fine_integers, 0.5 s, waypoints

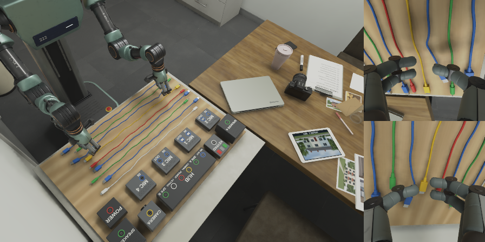R 627 -250 54, 17 0 -99, 95 28 16, 17, tips 0 -17 130, 12 16 131, -12 16 131. L 616 213 48, 19 2 -98, -95 24 -18, 24, tips 0 21 129, 12 -20 131, -12 -20 131. Base. Camera 1156 -358 1006, -30 44 -84, 74 66 8
62727,-25043,5406,18052,24004,1499,1672,0,-1747,12959,1151,1630,13069,-1151,1641,13085,61584,21276,4811,-18350,23424,-1500,2435,0,2120,12936,1152,-2011,13052,-1152,-2039,13083,0,0,0

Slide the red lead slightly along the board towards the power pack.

67679,-18937,5089,22095,22340,-70,1721,0,-1770,12966,1152,1685,13090,-1151,1658,13079,63691,30192,4702,-21391,21394,1125,2481,0,2149,12945,1152,-2045,13045,-1151,-2073,13076,23,-7,-1
